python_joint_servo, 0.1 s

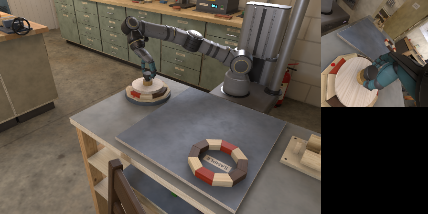R joints -111 -70 -89 40 -39 111 -91, 442 -270 101, 0 1 -100, 21 98 1, 49, tips 13 8 104, 18 70 105, 4 70 105. Torso joints 428. Base. Camera 1136 350 535, -66 -52 -55, -63 78 1
arm.servo_j([-1.944, -1.227, -1.554, 0.704, -0.673, 1.937, -1.595])
arm.gripper.move(0.049)
arm.move_thumb(0.013, 0.008, 0.104)
arm.move_index(0.018, 0.070, 0.105)
arm.move_middle(0.004, 0.070, 0.105)
torso.move(0.428)
base.move(0.000, 0.000, 0.000)

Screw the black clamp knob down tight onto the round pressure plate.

arm.servo_j([-1.938, -1.201, -1.612, 0.712, -0.615, 1.908, -1.589])
arm.gripper.move(0.024)
arm.move_thumb(0.013, 0.018, 0.104)
arm.move_index(0.018, 0.062, 0.105)
arm.move_middle(0.004, 0.061, 0.105)
